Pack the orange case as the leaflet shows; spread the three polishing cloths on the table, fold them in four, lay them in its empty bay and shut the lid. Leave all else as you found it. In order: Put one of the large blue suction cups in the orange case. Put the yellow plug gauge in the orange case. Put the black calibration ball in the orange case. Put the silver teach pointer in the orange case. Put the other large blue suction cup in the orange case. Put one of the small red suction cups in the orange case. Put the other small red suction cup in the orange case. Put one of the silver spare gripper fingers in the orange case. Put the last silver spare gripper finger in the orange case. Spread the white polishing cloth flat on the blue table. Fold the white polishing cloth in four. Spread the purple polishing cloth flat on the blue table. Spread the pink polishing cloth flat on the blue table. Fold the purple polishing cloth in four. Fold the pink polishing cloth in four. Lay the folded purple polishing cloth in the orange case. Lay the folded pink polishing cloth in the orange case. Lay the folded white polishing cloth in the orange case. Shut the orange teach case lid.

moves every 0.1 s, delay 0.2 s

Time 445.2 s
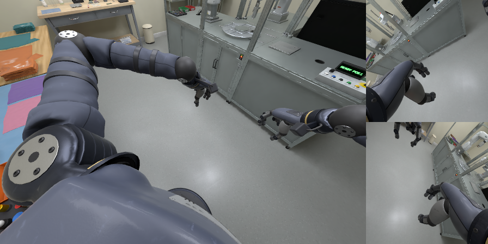C555 R581606315499600500477500597052t515513624i524581625m506580626r490540566l478539559e629550219 L520606355500600500432500427052t515486624i523420625m507419625r490460566l479461560e425546343 E532554

L499500500 B531503583
R499499500 B531503585
B531503584
B532503584
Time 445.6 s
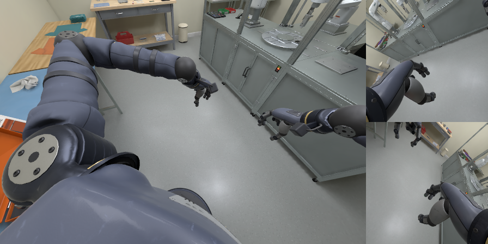C555 R581607315499600500477500597052t515513624i524581625m506580626r490540566l478539559e629550217 L519606355500600500432500427052t515486624i523420625m507419625r490460566l479461560e425546343 E532554

B532503585
B532503584
B531503583
B530503581
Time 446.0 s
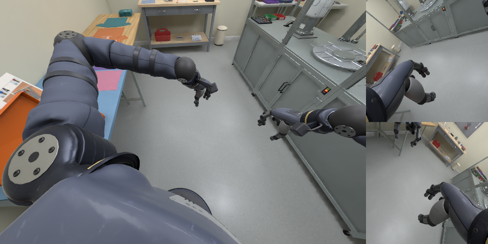C555 R581606315499600500477500597052t515513624i524581625m506580626r490540566l478539559e629550218 L519606355500600500432500427052t515486624i523420625m507419625r490460566l479461560e425546343 E532554

B529503579
B529503575
B528502572
B526502568
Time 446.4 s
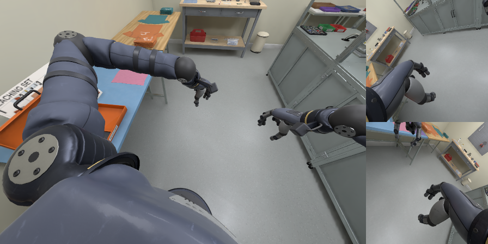C555 R581606315499600500477500597052t515513624i524581625m506580626r490540566l478539559e629550218 L519606355500600500432500427052t515486624i523420625m507419625r490460566l479461560e425546343 E532554

B524502565
L500499499 B522502561
B520502555
B518502550
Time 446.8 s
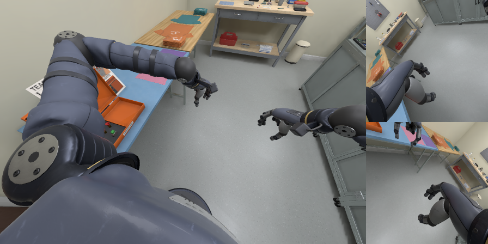C555 R581606315499600500477500597052t515513624i524581625m506580626r490540566l478539559e629550219 L519606355500600500432500427052t515486624i523420625m507419625r490460566l479461560e424546343 E532554

B516502544
B514501537
B511501531
R501500498 B509501525
